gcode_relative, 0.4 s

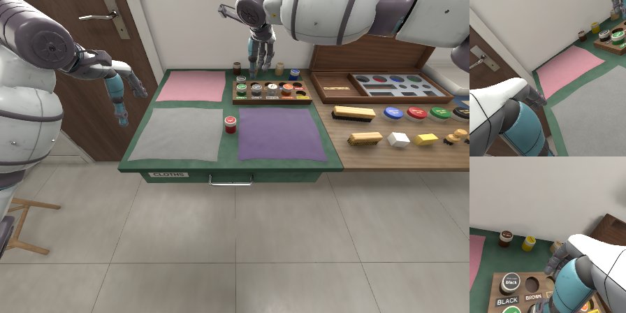R 920 -75 903, 2 3 -100, 86 -51 0, 48, tips 21 24 153, 30 93 154, 5 92 154. L 698 321 896, 0 0 -100, -100 0 0, 119, tips 21 13 152, 30 -130 154, 6 -130 154. Base. Camera 254 1 1218, 62 1 -79, 2 -100 0

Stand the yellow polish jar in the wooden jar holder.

T1 G91 G1 X45.2 Y-0.9 Z1.2 A4.5 B-3.7 C-11.6 S48.9
